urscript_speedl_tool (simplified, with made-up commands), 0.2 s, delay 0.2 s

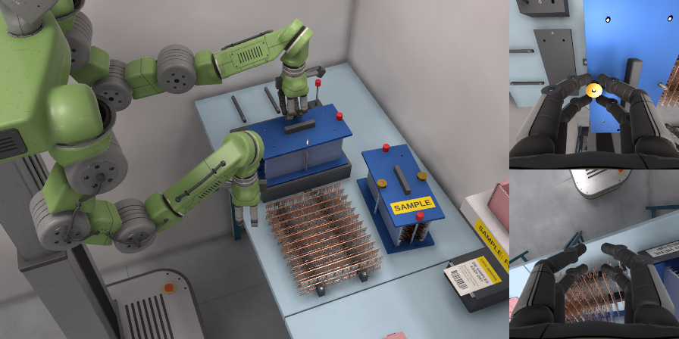R -53 1163 843, 0 100 -1, -2 1 100, 21, tips 18 -18 147, 18 18 146, -18 18 146, -18 -18 147. L 74 1078 1137, 0 100 0, 30 0 -96, 6, tips 19 12 146, 18 -10 146, -18 -10 146, -18 11 146. Base. Camera 1278, -2 76 65, 100 3 0

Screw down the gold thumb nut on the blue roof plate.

right: speedl(in_tool([0.000, 0.000, 0.000, 0.00, 0.00, 0.00]), a=5)
right: rq_move(212)
right: set_thumb([0.000, 0.000, 0.000])
right: set_index([0.000, 0.000, 0.000])
right: set_middle([0.000, 0.000, 0.000])
right: set_ring([0.000, 0.000, 0.000])
left: speedl(in_tool([-0.001, 0.000, -0.003, 0.04, -0.02, -2.12]), a=5)
left: rq_move(231)
left: set_thumb([0.000, 0.000, 0.000])
left: set_index([0.000, 0.000, 0.000])
left: set_middle([0.000, 0.000, 0.000])
left: set_ring([0.000, 0.000, 0.000])
set_base([0.000, 0.000, 0.00])
